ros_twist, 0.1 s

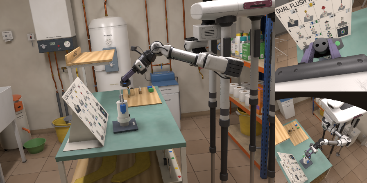R 646 250 276, 80 1 -60, 0 -100 -1, 38. Base. Camera 483 1548 572, 8 -96 -28, -99 -5 -10

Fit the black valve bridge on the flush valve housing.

twist: {linear: {x: 0.073, y: 0.041, z: -0.082}, angular: {x: -0.03, y: 0.02, z: 0.23}}
gripper: {position: 0.028}
cmd_vel: {linear: {x: 0.000, y: 0.000}, angular: {z: 0.00}}
